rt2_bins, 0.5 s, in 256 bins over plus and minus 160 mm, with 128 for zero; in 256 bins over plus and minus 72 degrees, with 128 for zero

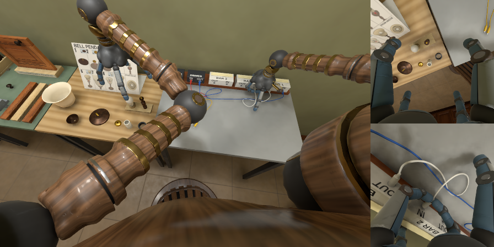R 654 -576 39, 13 -4 -99, 31 95 0, 1, tips 0 -11 163, 129 0 170, 2 10 163, -130 0 169. L 656 166 287, 0 0 -100, 0 -100 0, 195, tips 0 110 179, 110 0 179, 0 -110 179, -110 0 179. Base. Camera 100 -16 799, 47 -8 -88, -18 -98 0

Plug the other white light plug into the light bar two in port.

0 134 126 129 128 126 128 255 128 128 128 120 128 132 128 128 128 135 128 132 128 128 128 128 128 128 0 128 128 128 128 128 128 128 128 128 128 128 128 128 128 128
